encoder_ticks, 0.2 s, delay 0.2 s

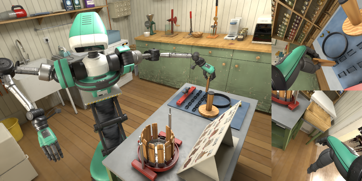R joints 25 116 -48 135 -119 20 -141, 367 -346 136, 0 -1 -100, 96 26 0, 96, tips 15 -12 123, 21 105 125, 4 106 125, -12 107 122, -28 104 102. L joints 121 118 -109 72 75 -49 -23, 239 825 162, -13 28 -95, -90 -43 0, 9, tips 15 -35 124, 24 -59 126, 6 -59 125, -10 -40 61, -21 -40 55. Torso joints 258. Base. Camera 1110 -140 808, -81 30 -50, 41 91 -10
2327,3369,1503,3583,699,2271,441,96,15,-12,123,21,105,125,4,106,125,-12,107,122,-28,104,102,3427,3385,803,2870,2897,1489,1791,9,15,-35,124,24,-59,126,6,-59,125,-10,-40,61,-21,-40,55,258,0,0,2048

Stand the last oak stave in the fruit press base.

2327,3373,1504,3584,702,2269,439,96,15,-12,123,21,105,125,4,106,125,-13,107,122,-28,104,102,3396,3463,861,3099,2892,1412,1777,0,17,-48,120,23,-51,123,6,-53,122,-10,-41,57,-21,-41,52,257,0,0,2048
